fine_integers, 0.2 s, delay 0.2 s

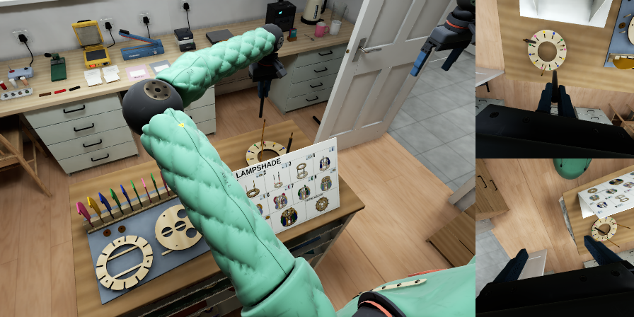R 632 -391 535, 0 0 -100, 0 100 0, 110. L 879 38 351, -1 0 -100, 0 100 0, 12. Base. Camera 107 410 970, 61 -22 -76, -31 -95 3
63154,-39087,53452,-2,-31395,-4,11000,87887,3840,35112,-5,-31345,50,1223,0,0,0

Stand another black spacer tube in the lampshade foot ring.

63193,-39181,53413,0,-31396,-4,11000,92193,-530,31262,-3,-31442,65,891,-8,7,7
